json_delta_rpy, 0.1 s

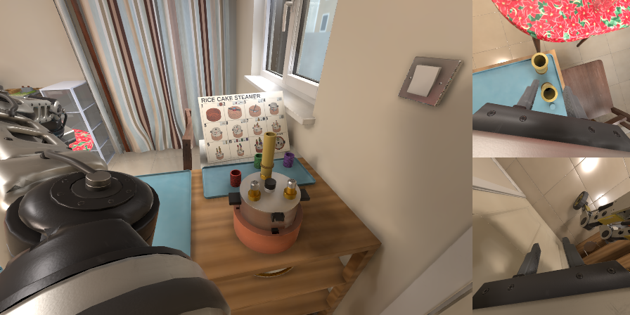R 211 -431 194, 0 0 -100, -66 75 0, 44. L -101 849 139, -26 33 -91, 79 62 0, 48. Base. Head 55 33. Camera 91 73 490, 48 69 -54, 82 -57 0

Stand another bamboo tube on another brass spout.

{"left": {"position": {"x": 0.0, "y": -0.1, "z": -9.9}}}
